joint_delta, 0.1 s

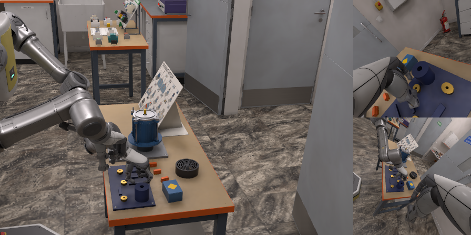R joints -7 73 23 106 102 -81 -41, 462 -564 306, 0 0 -100, 63 78 0, 8, tips 17 33 122, 18 68 123, 7 47 80, -11 44 71. L joints 58 -14 -86 51 16 -58 81, 585 -295 44, 5 -2 -100, -94 34 -5, 16, tips 16 -28 123, 17 -74 124, 7 -47 80, -11 -44 71. Torso joints 851. Base. Camera 413 -1609 963, 21 88 -43, 98 -22 4

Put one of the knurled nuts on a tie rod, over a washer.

R500500500501500500502501t500500500i500500500m500500500r500500500 L499502500502500500500499t500500500i500500500m500500500r500500500 B500500500
